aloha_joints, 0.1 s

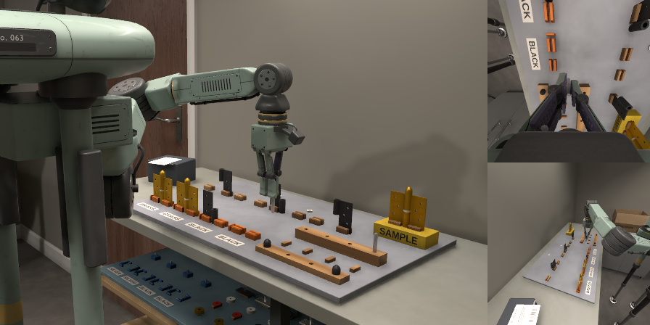R joints -49 109 69 118 64 98 21, 599 -103 126, 0 -1 -100, 99 -10 0, 7. Torso joints 619. Base. Camera -294 -798 425, 74 64 -21, 66 -75 2
[-0.853, 1.900, 1.212, 2.059, 1.111, 1.705, 0.372, 0.05, 0.619, 0.000, 0.000, 0.000]

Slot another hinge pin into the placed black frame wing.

[-0.981, 1.862, 1.177, 2.107, 1.113, 1.739, 0.448, 0.00, 0.619, 0.000, 0.000, 0.000]
